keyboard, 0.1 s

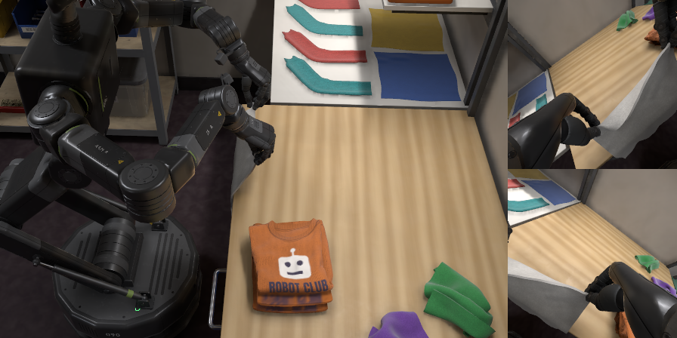R 3 1062 1041, -9 99 11, 100 9 3, 0, tips 15 46 124, 22 53 127, 4 50 125, -13 47 122, -28 49 109. L -5 1104 1273, -10 98 -16, -97 -7 22, 1, tips 15 -38 125, 21 -53 126, 10 -56 127, -13 -47 122, -28 -49 109. Base. Camera 2009, 0 74 68, 100 0 0

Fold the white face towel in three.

R> d9 f6 L> d6 f5 s1 x1
